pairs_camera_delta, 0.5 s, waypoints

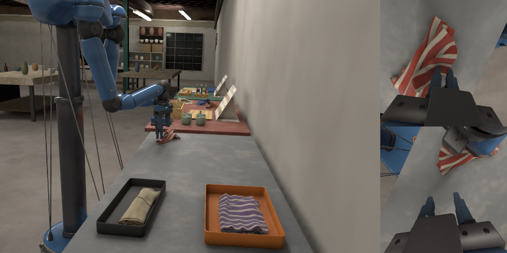R -150 -5 1873, 0 97 25, 74 -17 65, 44. L -190 63 2025, 0 98 22, -100 -2 8, 14. Base. Camera 1342, 4 -97 -22

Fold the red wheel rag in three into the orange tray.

R: position x=+0 y=+0 z=+0 rotation rx=+0.0 ry=+0.4 rz=+0.0 | L: position x=-5 y=+12 z=+3 rotation rx=+0.0 ry=-0.1 rz=+0.0 | base forward=+0 left=-1 turn_left=+0.0
